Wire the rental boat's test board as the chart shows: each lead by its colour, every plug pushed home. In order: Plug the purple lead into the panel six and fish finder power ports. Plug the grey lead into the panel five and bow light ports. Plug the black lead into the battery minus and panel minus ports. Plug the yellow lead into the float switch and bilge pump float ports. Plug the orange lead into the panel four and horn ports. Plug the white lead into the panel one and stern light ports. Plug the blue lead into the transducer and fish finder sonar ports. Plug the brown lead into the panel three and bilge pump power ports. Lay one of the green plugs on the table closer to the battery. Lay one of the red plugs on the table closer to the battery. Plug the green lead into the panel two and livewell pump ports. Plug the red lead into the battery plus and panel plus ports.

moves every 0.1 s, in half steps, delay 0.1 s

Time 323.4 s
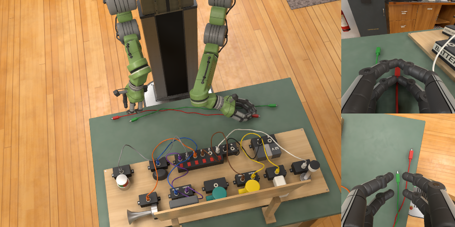C560 R429850453472595488463500593015t518485647i518515646m482516647r482484647e429815531 L561869450590540486484499401000t518504645i518495646m482491647r482506646e525829532

Lt500510501i500492500m500496499r500507500
Lt500510502i500489501m500493500r500510501
Lt500508502m500492501r500510501
Lm500494501r500506501
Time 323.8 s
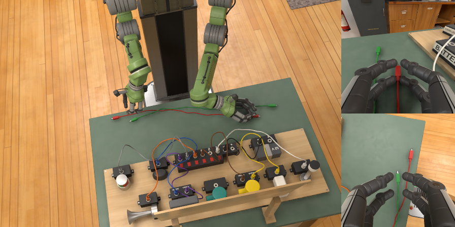C560 R429850453472595488463500593015t518485647i518515646m482516647r482484647e429815531 L561870450590540486484500401009t518513646i518488646m482487646r482513646e525829532

Lm500498500r500502500
R502500501499500502500 L500496500r500499500
R509504505498498506500 L499488502
R518508510495494512500 L497476503499500502500
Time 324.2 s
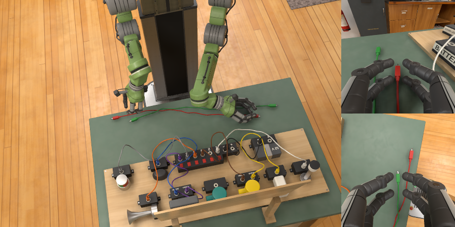C560 R430850453471595488463500593015t518485647i518515646m482516647r482484647e429815531 L561869450590541486484500401015t518515647i518485646m482484646r482516647e525829532

R527512518490492518500 L496464507501500508500
R537516521488490524500 L501452511503502518500
R545520525484488528500 L514452530506504526500
R546522526484486531500 L525456545507504529500
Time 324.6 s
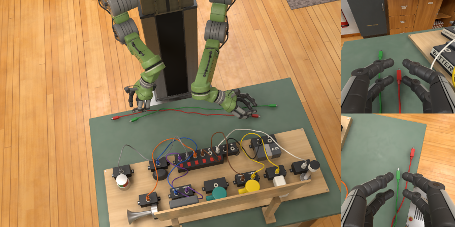C560 R436853456458588479456501590015t518485647i518515646m482516647r482484647e426817534 L560861452586549485483500401015t518515647i518485646m482484646r482516647e526827535

R545524525485486530500 L530470552505504528500
R541522522486488525500 L529486549504504527500
R533518517489490519500 L522500532505502522500
R524512512493494515500 L513508516504502517500
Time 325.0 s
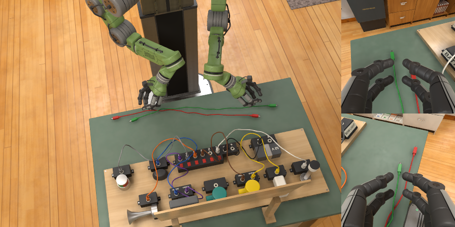C560 R445857461444575465448501585015t518485647i518515646m482516647r482484647e422818532 L566857462573567484480499402015t518515647i518485646m482484646r482516647e529824547

R513508506496496507500 L505506507
L500502503
R499500502
hold
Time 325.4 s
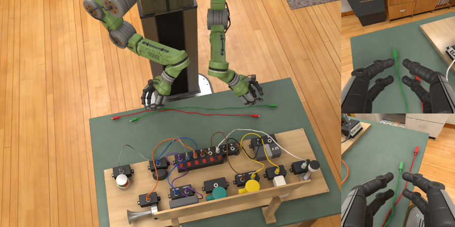C560 R447858461441571461445501584015t518485647i518515646m482516647r482484647e422819531 L567858463569571485479500402015t518515647i518485646m482484646r482516647e529823549

R496500499500502500500 L504502501500498497500
R479508490497506510500 L523510498498494490500
R460518479493510518500 L544520495497490482500
R453524475489512522500 L552526494498488475500
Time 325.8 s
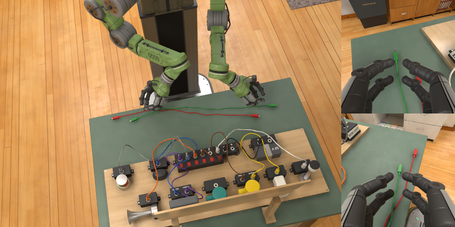C560 R444860460436567462448499585015t518485647i518515646m482516647r482484647e422819531 L570859463573567486482500402015t518515647i518485646m482484646r482516647e529824548

R454530477486514525500 L549530495498486472500
R463532482485514527500 L538532496496486471500
R472530487486514525500 L528532498496488471500
R484526491489510522500 L518526500497490476500
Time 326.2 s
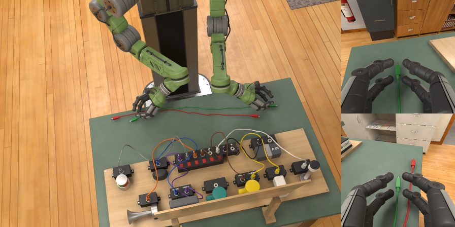C560 R435866455422550464458499591015t518485647i518515646m482516647r482484647e426823529 L581866462586551494492501400015t518515647i518485646m482484646r482516647e528828543

R493520496493508515500 L509520502497492482500
R497512500496504507500 L502514501
R497508503 L499510502
hold
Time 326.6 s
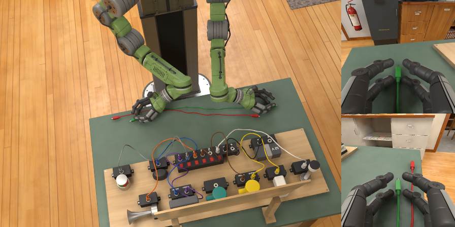C560 R433869454415541466462499593015t518485647i518515646m482516647r482484647e430825525 L583870462591541497497500400015t518515647i518485646m482484646r482515647e528830539

R499502502 L500502503500500500500
hold
Rt500503500i500498500m500497500r500503500 Lt500496499i500502500m500502500r500497500
Rt500505500i500496500m500495500r500505500 Lt500494500i500505500m500504500r500495500
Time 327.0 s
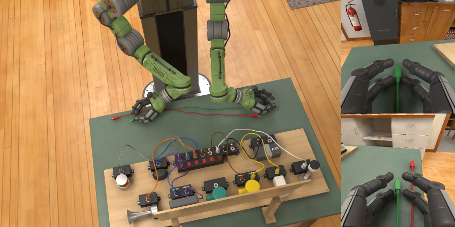C560 R433870454415541466462499593015t518485647i518515646m482516647r482484647e430826525 L583870462591540497497500400015t518515647i518485646m482484646r482515647e528831539

Rt500505500i500496500
Rt500505500i500496500m500495500r500505500 Lt500495500i500505500m500505500r500495500
Rt500505500i500496500m500495500r500505500 Lt500495500i500505500m500504500r500494500
Rt500505500i500496500m500495500r500505500 Lt500495500i500505500m500504500r500494499
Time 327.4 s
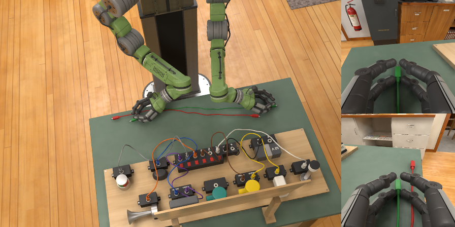C560 R433870454416541466462499593004t518491647i518511646m482511647r482489647e430826525 L583870462591540497497500400003t518508647i518490647m482488646r482513647e528831539

Rt500504500i500495500m500499500r500501500 Li500505500m500505500r500493499
R500500503i500495500 Lt500499500i500501500m500501500r500496499
R500498503i500499499m500496498r500504498 L499502504t500494497i500509496m500509496r500489495
R503492503t500504498i500495497m500492497r500508497 L497496503t500496498i500505497m500505497r500493497
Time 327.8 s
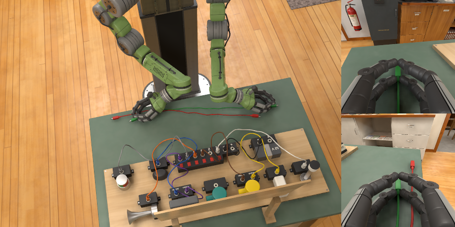C560 R433870454416541466462499593000t518494647i518508647m482510647r482489647e430826525 L582869462591540497497500400000t518506647i518492647m482490647r482511648e528831539

R506482502 L495484503500500503500r500493497
R507464504502494494500t500509495i500487494m500485493r500516493 L490464502501506508500t500492496i500511495m500511495r500487494
R510450506507486485500t500522487i500470482m500468480r500533480 L489452504503514515500t500491496i500513495m500512495r500486494
R511444509508482481500t500532477i500457466m500455464r500546464 L486442504502516520500t500491496i500514494m500514495r500485494
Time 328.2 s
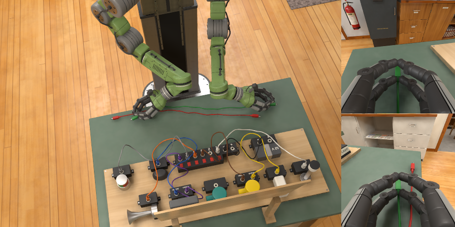C560 R434864454418545464459499591000t518496646i518507646m482508647r482491647e429824526 L581865462589545494494500400000t518504646i518493646m482491646r482509647e528829541

R509444508508482481500t500532476i500456464m500454462r500546462 L486442504503518521500t500490495i500515493m500515494r500484493
R509452505509486484500i500457464 L489452501503516518500t500489495i500516492m500516493r500483492
R506464502508490488500 L493464499501512514500t500488494i500517492m500517492r500482491
R504480501504494495500 L497480500i500518491m500518491r500481490
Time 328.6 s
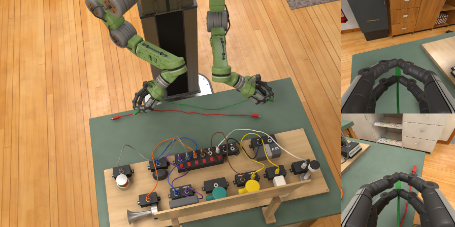C560 R437854456430558458448500585000t518498645i518506645m482508646r482492646e422819532 L578854462581557485481500402000t518504646i518493646m482491647r482508647e528825548

L499492502502502501500t500487493i500519490m500519490r500479489
R500498500500500500500 Lt500486493i500521489m500520490r500478489
L500500500500500500500t500485492i500522488m500521489r500478488
Li500523487m500522488r500477487
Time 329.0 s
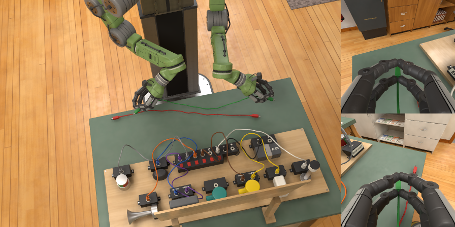C560 R437852456432559457447499584000t518498645i518507645m482508646r482492646e421818532 L578853462579559483479500402000t518504646i518493646m482492646r482507646e528824549

Lt500484491i500524486m500523487r500476486
R501498498 L499496502t500483490i500525485m500525486r500474485
R503486487498504496500 L497486497497496503500t500482490i500526485r500473485
R505472473497508492500 L497472492495492506500t500481490i500527484m500527485r500472484
R509456455496512486500 L496456480491488511500t500481489i500528483m500528484r500471483
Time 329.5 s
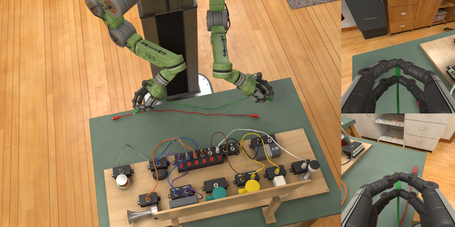C560 R437851454432560458448500585000t518498645i518507645m482508646r482493646e423818532 L578852462579559484481499402000t518503646i518494646m482492646r482507646e528824548

R515444439496516483500 L495444472490482515500t500480488i500529482m500529483r500470482
R518438423494520479500 L493436459487478518500t500479487i500531480m500530481r500469480
R519436411491524477500 L493436449485476521500t500478487m500531481r500468480
R519442403491526474500 L492442438483476523500t500478486i500533479m500532479r500467478
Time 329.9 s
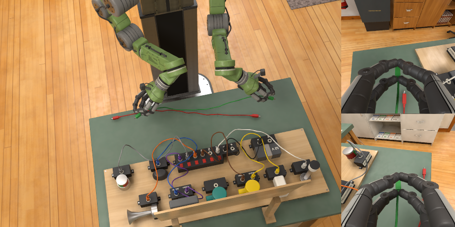C560 R440840442435567464459509591000t518498645i518507645m482508646r482493646e433816522 L576840456574566488493490401000t518503646i518494646m482492646r482507646e528821537

R522448400491526474500 L494446430483474523500t500477485i500534477m500533478r500466477
R523454399491526471500 L494454421483472523500t500476485m500534477r500465476
R526460399489526470500 L493460415482472524500t500476484i500535475m500535476r500464475
R529468396488528468500 L491468408481472526500t500475483i500536474m500536475r500463474
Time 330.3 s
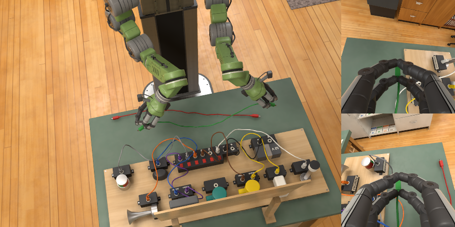C560 R445830420442577473481520596000t518498645i518507645m482508646r482493646e445809500 L575830440564576494516479404000t518503646i518494646m482492646r482507646e530812515

R530476394489530467500 L491474403478470529500t500474483i500537473m500537474r500462473
R534482395487532466500 L489482396477468530500t500474482i500538472m500538473r500462472
R539488399487534463500 L485488395475466529500t500473482i500539472m500539472r500461471
R544494406485536459500 L479494398473464532500t500473481i500540470m500540471r500460470
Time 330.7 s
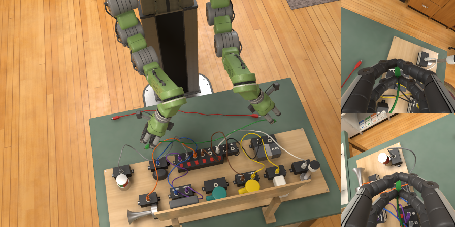C560 R452825397455587479510528595000t518498645i518507645m482508646r482493646e452800476 L573825419549587495543471414000t518503646i518494646m482492646r482507646e534801492

R547496417484538457500 L471496404471462533500t500472480i500541469m500541469r500459468
R552500434484540457500 L462500418470460535500t500471479i500541467m500541468r500458467
R556502450484540457500 L455502433470460535500i500542467m500542467r500458466
R556506469482540456500 L449506449472460536500t500470478i500543465m500543466r500457465
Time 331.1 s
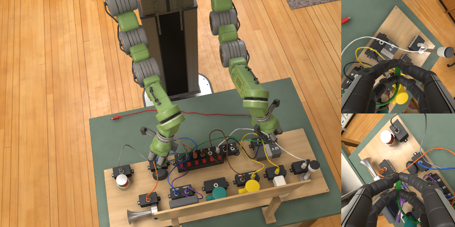C560 R463824378476595481545528585000t518498645i518507645m482508646r482493646e454794459 L566824397529595490572471437000t518503646i518494646m482492646r482507646e538793475

R557506483484540454500 L443508462470460538500m500544465r500456464
R559510495485540456500 L440510475470460535500t500469477i500544464m500544464r500455463
R559510505487540457500 L438510484471460533500i500545463m500545463r500455462
R554512514487536460500 L441510492474464533500
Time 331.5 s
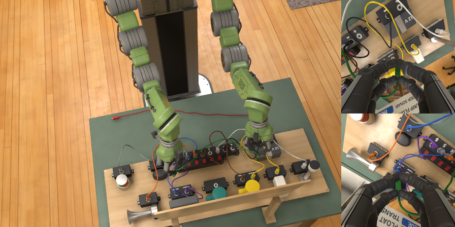C560 R476825372499597474575518564000t518498645i518507645m482508646r482493646e454797456 L554826387509597476593483467000t518502645i518494646m482492646r482507646e538797472

R548512517490532465500 L449510498478470529500
R540510518494520476500 L456508502484480518500
R531506516496510489500 L465506504492490509500
R517502511498504496500 L479502503
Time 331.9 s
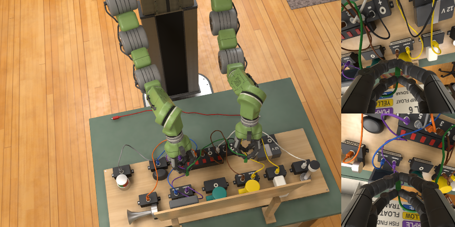C560 R486828375515593466590502544000t518498645i518507645m482508646r482493646e454806461 L543828385498592462600498490000t518502645i518494646m482492646r482507646e536806477

R506500505
hold
hold
hold
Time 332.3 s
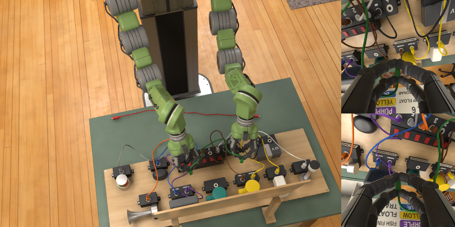C560 R489828376516592465591500542000t518498645i518507645m482508646r482493646e455807462 L540828385497592461600500492000t518502645i518494646m482492646r482507646e535807478

hold
hold
R499498504 L499498504
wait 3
R513498500 L484498515500504500500
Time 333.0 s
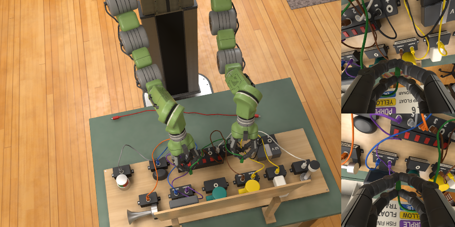C560 R489828376516592465591500542000t518498645i518507645m482508646r482493646e455807462 L540828386497592461600500492000t518502645i518494646m482492646r482507646e535807478

R528498498500498500500 L467498530500508500500
R541500498500496500500 L455500540500512500500
R548502496502496501500 L447504547502516501500
R555508494502496501500 L440512552502520501500
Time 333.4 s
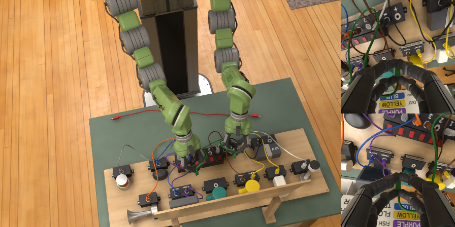C560 R496829375517592466590500544000t518498645i518507645m482508646r482493646e457805461 L533828392494592461599500485000t518502645i518494646m482492646r482507646e533810481

R556514493503496500500 L436520553503522500500
R553526493503496500500 L440530552503526500500
R548534493502494501500 L447538547503530500500
R537540497502494501500 L460542534503530500500
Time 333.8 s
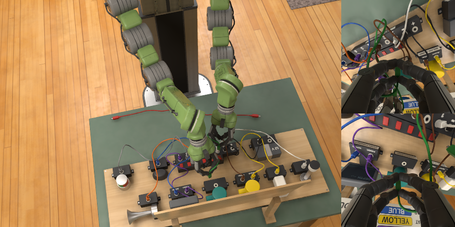C560 R508833373517594469588500547000t518498645i518507645m482508646r482493646e463799459 L520834403488592464595500468000t518502645i518494646m482492646r482507646e528817489

R524540500503494500500 L475544523503528500500
R513540500 L485542514502520501500
R504534501500498500500 L492536509502512501500
R500520503 L496518505
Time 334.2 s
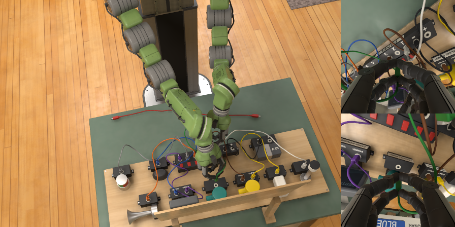C560 R513842372517594471587500550000t518498645i518507645m482508646r482493646e466797458 L515843407482593468588500452000t518502645i518494646m482492646r482507646e527822495

hold
L499498502
hold
hold
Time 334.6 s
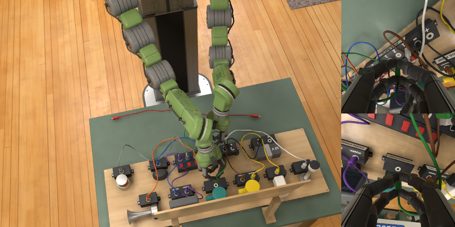C560 R513844372517594471586500550000t518498645i518507645m482508646r482493646e466798458 L515845407481593468587501451000t518502645i518494646m482492646r482507646e527823495

hold
hold
L500500500
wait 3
R499524502 L499520504498500499500
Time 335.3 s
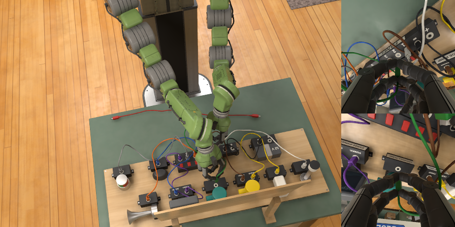C560 R513844372517594471586500550000t518498645i518507645m482508646r482493646e466798458 L515845407481593468587501451000t518502645i518494646m482492646r482507646e527823495

R499546502 L499540504
R497546503 L500540503
R497532503 L500530503
R497522503500500500500 L500524503
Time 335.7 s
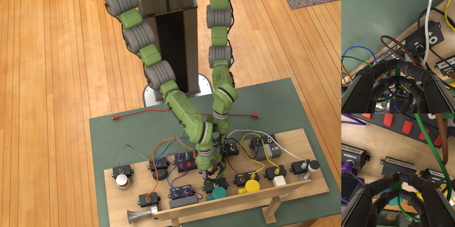C560 R513851372517594471586500550000t518498645i518507645m482508646r482493646e466799459 L515851407482593468587500450000t518502645i518494646m482492646r482507646e527825497

R499518504 L500518503
R499516504 L499518502
R497522503 L499522502t500469476
R497528503 L499528502
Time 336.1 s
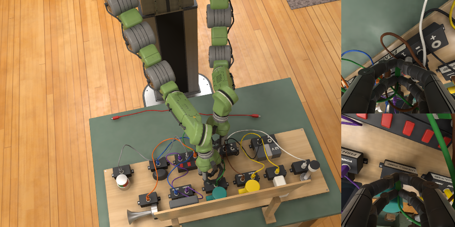C560 R513855372517594471586500550000t518498645i518507645m482508646r482492646e466800459 L515855407482593467587500451000t518502645i518494646m482492646r482507646e527827499

R497532503 L499530502
R497532503 L499530502
R499524502 L500520500t500469477
R499514502 L499512502
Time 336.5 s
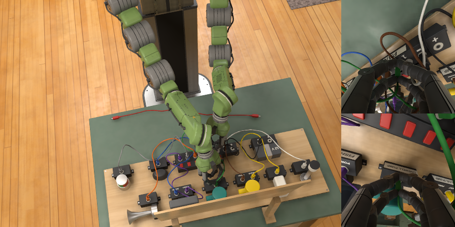C560 R513857372517594470586500550000t518498645i518507645m482508646r482492646e466800459 L515857407482592466587499451000t518502645i518493646m482492646r482507646e528827499

R499506502 L499504502
R499504502 L499502502
L499502502
hold
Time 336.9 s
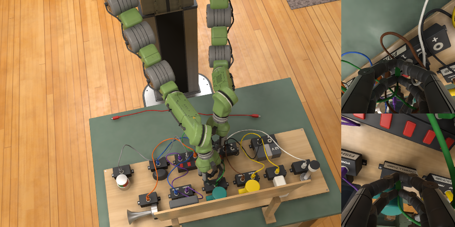C560 R513856372517594471586500550000t518498645i518507645m482508646r482493646e466800459 L515857407482593467587500451000t518502645i518493646m482492646r482507646e527827499

hold
Rt500527480i500460469m500458467r500542467 Lt500472480i500541468m500542468r500458467
Rt500513491i500476485m500474484r500525484 Lt500487491i500525484m500525484r500475484
Rt500494499i500500498m500498497r500502497 Lt500506499i500501497m500502497r500499497
Rt500487501i500509501m500508500r500492500 Lt500513501i500491500m500493500r500508500
Rm500509501r500491501 Lt500512502m500492501r500510501
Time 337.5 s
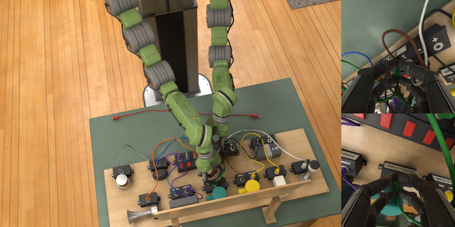C560 R513857372517594471586500550000t518493645i518506644m482508645r482492646e466800459 L515857407482593467587500451000t518507645i518494645m482491645r482508645e527827499

Rt500493502m500509502r500491502 Lt500510502i500492502m500491502r500510502
Rm500506501r500495501 Lt500506501m500496501r500505501
Rm500501500r500499500 Lm500499500r500501500
R495492509m500499500r500501500 L502492507m500501500r500498500
